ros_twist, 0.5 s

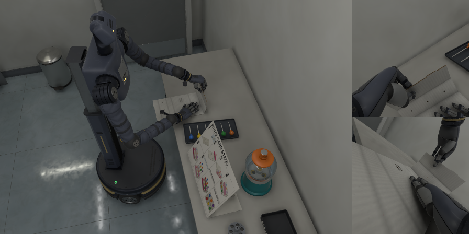R 453 66 710, 22 28 -94, 56 75 35, 32, tips 56 103 75, 27 145 94, 4 156 98, -18 147 95, -40 123 85. L 557 169 857, 25 -7 -97, -95 -22 -23, 0, tips 14 -37 123, 17 -49 125, 4 -50 124, -12 -49 121, -27 -52 109. Base. Camera 539 -1342 2453, -7 63 -78, 100 4 -6

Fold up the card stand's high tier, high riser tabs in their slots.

right_twist: {linear: {x: 0.000, y: 0.000, z: 0.000}, angular: {x: 0.00, y: 0.00, z: 0.00}}
right_gripper: {position: 0.017}
right_thumb: {thumb_x: -0.001, thumb_y: 0.002, thumb_z: -0.001}
right_index: {index_x: 0.000, index_y: -0.004, index_z: 0.004}
right_middle: {middle_x: -0.001, middle_y: -0.003, middle_z: 0.003}
right_ring: {ring_x: 0.001, ring_y: -0.006, ring_z: 0.008}
right_little: {little_x: 0.001, little_y: -0.006, little_z: 0.005}
left_twist: {linear: {x: -0.077, y: -0.019, z: 0.000}, angular: {x: 0.12, y: -0.73, z: -0.04}}
left_gripper: {position: 0.000}
left_thumb: {thumb_x: 0.000, thumb_y: 0.000, thumb_z: 0.000}
left_index: {index_x: 0.000, index_y: -0.003, index_z: 0.002}
left_middle: {middle_x: 0.000, middle_y: 0.000, middle_z: 0.000}
left_ring: {ring_x: -0.001, ring_y: -0.002, ring_z: 0.001}
left_little: {little_x: 0.000, little_y: 0.000, little_z: 0.000}
cmd_vel: {linear: {x: 0.000, y: 0.000}, angular: {z: 0.000}}
